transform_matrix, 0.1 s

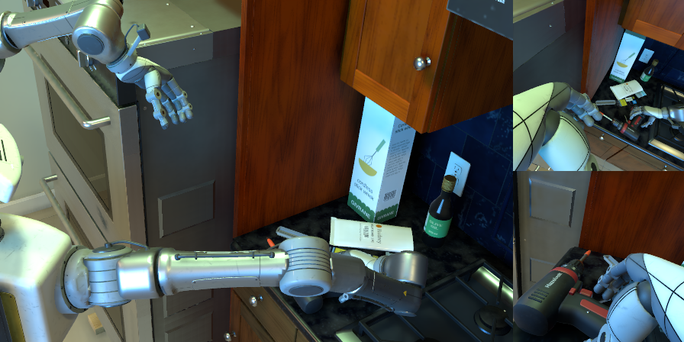R 437 -677 43, -8 43 -90, 79 57 21, 67, tips 12 10 134, 25 93 136, 6 92 136, -11 94 132. L 328 -301 535, -34 -57 -75, -93 11 34, 78, tips 11 -4 134, 25 -98 136, 7 -98 136, -11 -99 132. Camera -739 -674 1214, 80 15 -58, 22 -97 5
right matrix: -0.603 0.794 -0.079 0.437 0.696 0.572 0.434 -0.677 0.389 0.207 -0.898 0.043; gripper: 0.067; thumb: 0.012 0.010 0.134; index: 0.025 0.093 0.136; middle: 0.006 0.092 0.136; ring: -0.011 0.094 0.132
left matrix: 0.114 -0.933 -0.340 0.328 -0.814 0.109 -0.570 -0.301 0.569 0.342 -0.748 0.535; gripper: 0.078; thumb: 0.011 -0.004 0.134; index: 0.025 -0.098 0.136; middle: 0.007 -0.098 0.136; ring: -0.011 -0.099 0.132

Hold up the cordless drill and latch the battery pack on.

right matrix: -0.602 0.794 -0.079 0.437 0.696 0.571 0.434 -0.678 0.390 0.207 -0.897 0.065; gripper: 0.070; thumb: 0.012 0.008 0.134; middle: 0.006 0.094 0.136; ring: -0.011 0.096 0.132
left matrix: 0.113 -0.933 -0.340 0.328 -0.814 0.109 -0.570 -0.301 0.569 0.342 -0.748 0.535; thumb: 0.012 -0.004 0.134
